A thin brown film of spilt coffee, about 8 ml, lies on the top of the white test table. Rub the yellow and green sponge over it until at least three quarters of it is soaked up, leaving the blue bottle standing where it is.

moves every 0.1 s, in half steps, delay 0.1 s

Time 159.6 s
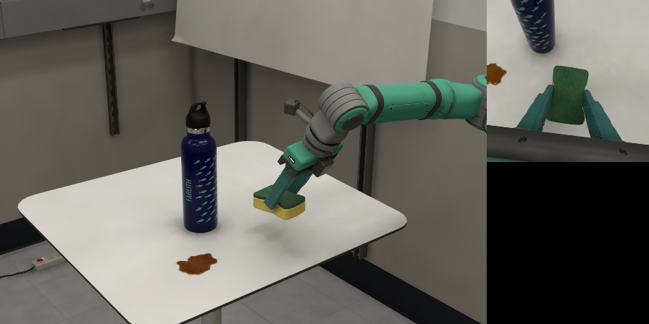C522 R512676629461585537569500573051e626631650

R425504421500492500500
R425508421499492502500
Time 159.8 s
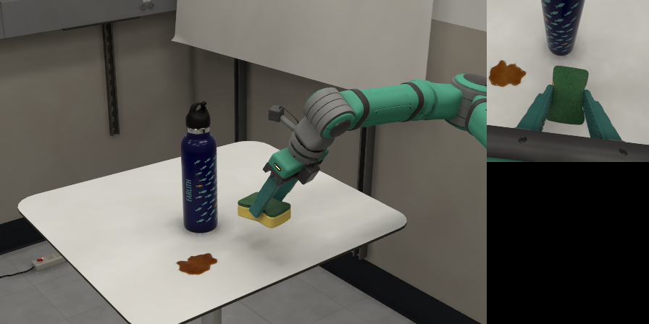C522 R504677620461585536566499575051e614630650

R426514423499490502500
R428520424500490500500
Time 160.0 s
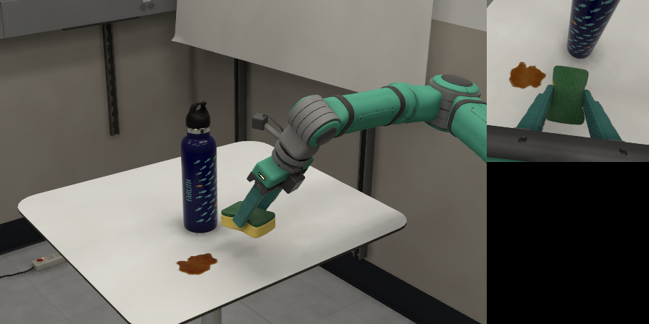C522 R496678611459585534564500577051e603630648

R430526425500492500500e407504470
R439538433499494502500e420510471
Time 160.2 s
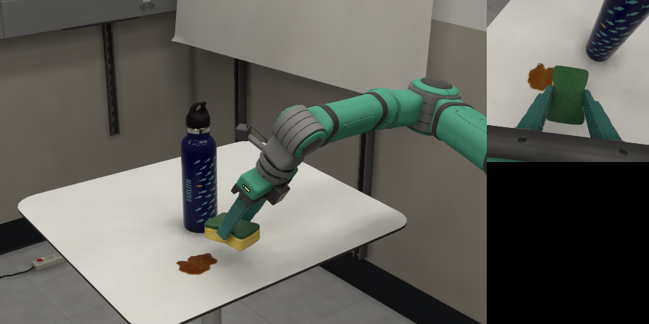C522 R488680603458585533561500579051e592630645

R450544446e436522475
R467546465
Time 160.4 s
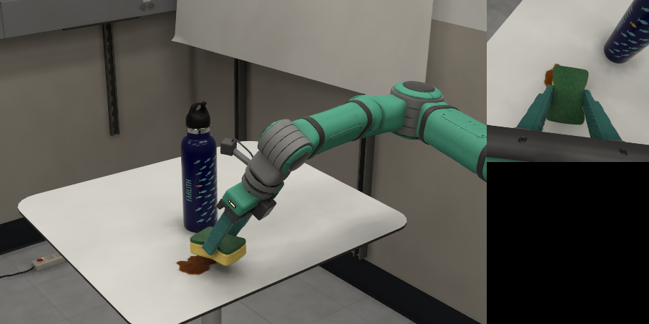C522 R482685596458585532560500580051e583631641

R481542480500498500500
R492530491
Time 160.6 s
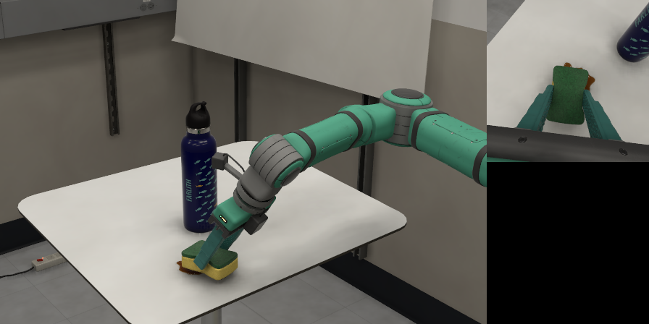C522 R479690593458585532560500580051e578634639

R498518496
hold
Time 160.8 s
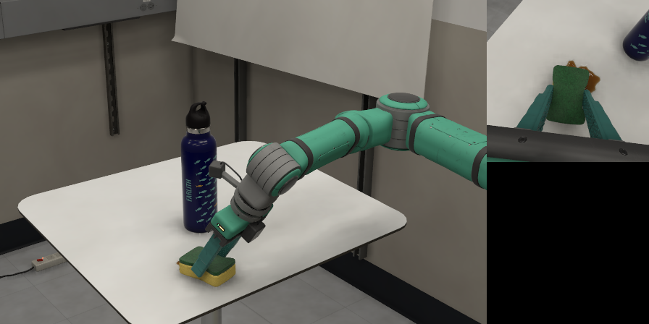C522 R478692592457585532559500580051e576636638

R500506500
hold
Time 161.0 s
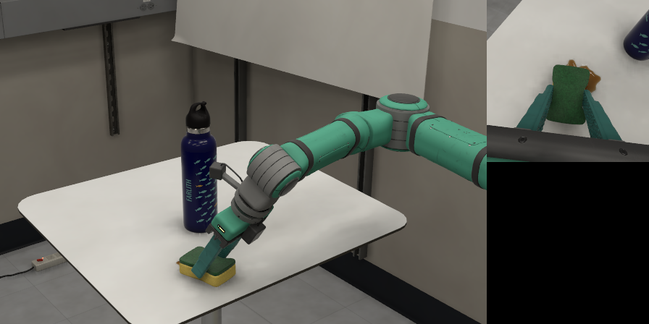C522 R478693592457585532559500580051e576637638

hold
R487504511
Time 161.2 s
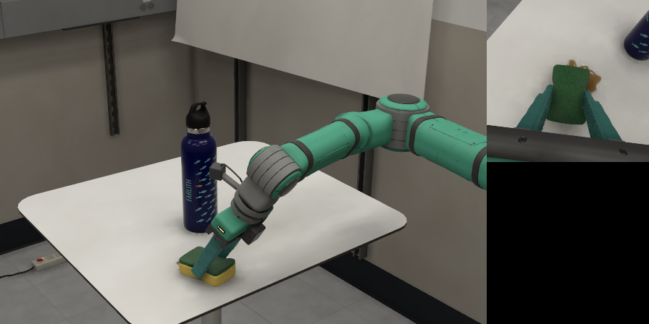C522 R478693592457585532559500580051e576637638

R474504522
R463502529
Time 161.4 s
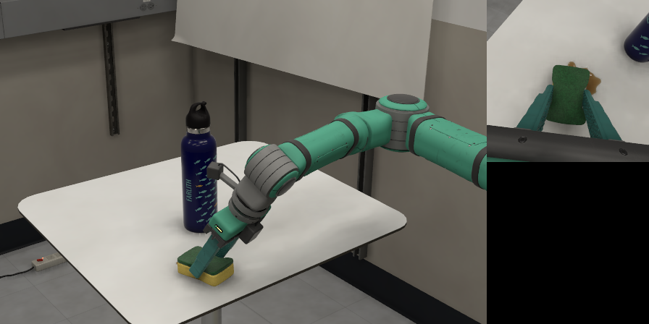C522 R476693593457585532559500580051e576637638

R459502532
R458502534
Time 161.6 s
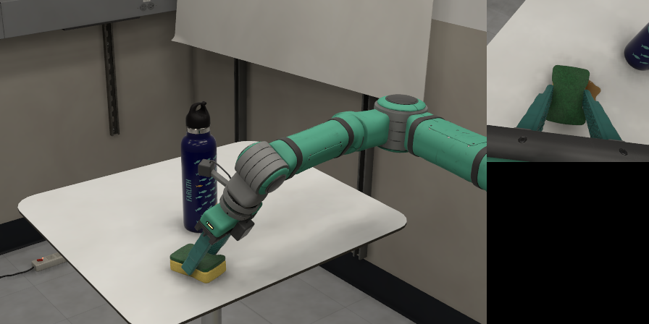C522 R472693596458585532559500580051e575637638

R461502536
R470502540
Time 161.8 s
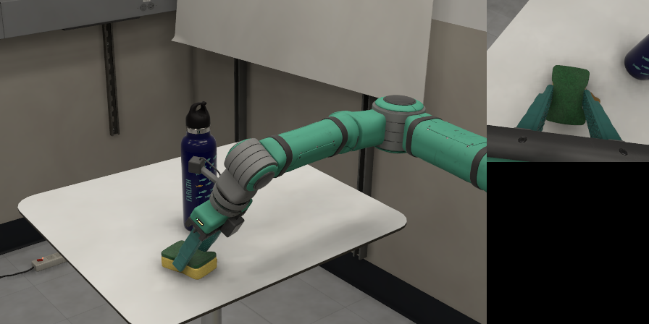C522 R467693600458585532559500580051e574637637

R484502544
R502502540
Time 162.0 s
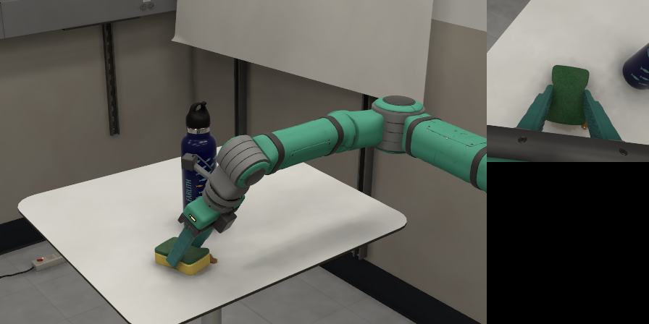C522 R465693604458585531559500581051e574637637

R519502531
R533502519
